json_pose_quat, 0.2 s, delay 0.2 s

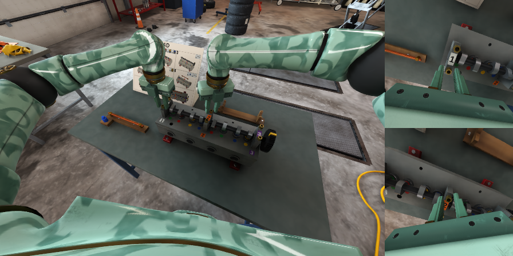R 500 -10 168, 0 0 -100, 34 -94 0, 24. L 497 189 168, 0 0 -100, -18 -98 0, 24. Base. Camera 133 11 533, 59 9 -80, 15 -99 0
{"right": {"position": [0.500, -0.010, 0.168], "rotation": [0.002, -0.985, -0.170, 0.000], "gripper": 0.024}, "left": {"position": [0.497, 0.189, 0.168], "rotation": [0.000, 0.996, -0.093, -0.001], "gripper": 0.024}, "base": [0.000, 0.000, 0.000]}

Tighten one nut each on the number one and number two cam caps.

{"right": {"rotation": [-0.001, -0.795, -0.606, -0.001]}, "left": {"rotation": [0.001, 0.925, 0.380, -0.001]}}
